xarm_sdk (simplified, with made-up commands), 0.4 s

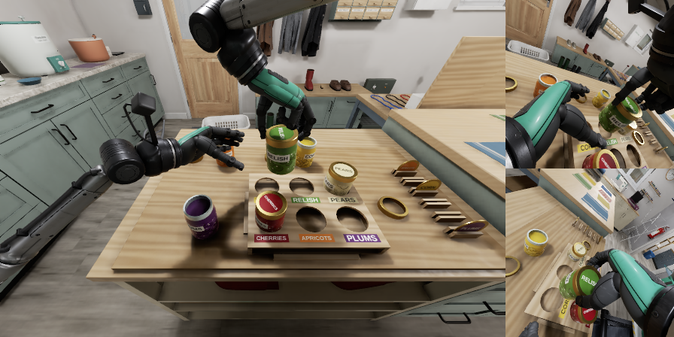R 514 -65 241, -1 -7 -100, -4 -100 7, 64, tips 17 6 125, 24 84 126, 5 86 126, -10 43 56, -22 42 51. L 508 33 202, 5 -93 -37, -100 -5 0, 96, tips 14 12 123, 22 -106 124, 5 -106 125, -12 -107 122, -28 -102 104. Base. Head 0 30. Camera 180 1 434, 75 0 -67, 0 -100 0
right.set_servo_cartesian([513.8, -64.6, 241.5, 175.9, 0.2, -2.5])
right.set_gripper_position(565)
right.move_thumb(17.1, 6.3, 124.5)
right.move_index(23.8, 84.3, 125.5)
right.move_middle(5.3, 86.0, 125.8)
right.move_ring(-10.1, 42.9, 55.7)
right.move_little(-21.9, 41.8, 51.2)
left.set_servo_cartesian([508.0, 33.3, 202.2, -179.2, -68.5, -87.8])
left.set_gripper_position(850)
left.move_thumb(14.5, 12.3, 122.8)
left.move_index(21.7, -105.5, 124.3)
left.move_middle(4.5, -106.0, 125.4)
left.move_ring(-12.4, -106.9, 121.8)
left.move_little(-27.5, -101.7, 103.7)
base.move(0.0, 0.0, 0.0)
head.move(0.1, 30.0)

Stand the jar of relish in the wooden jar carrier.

right.set_servo_cartesian([518.5, -96.6, 243.0, 177.5, 0.5, 27.0])
right.set_gripper_position(427)
right.move_thumb(16.5, 39.7, 118.7)
right.move_index(22.6, 68.8, 124.2)
right.move_middle(5.7, 67.9, 121.8)
right.move_ring(-10.2, 42.5, 55.9)
right.move_little(-21.3, 40.9, 51.8)
left.set_servo_cartesian([506.9, 45.6, 199.0, -179.6, -69.3, -79.0])
left.move_thumb(14.6, 12.8, 123.3)
left.move_index(21.6, -105.6, 124.6)
left.move_middle(4.6, -106.2, 125.4)
left.move_ring(-12.1, -107.0, 121.9)
left.move_little(-28.1, -103.5, 102.6)
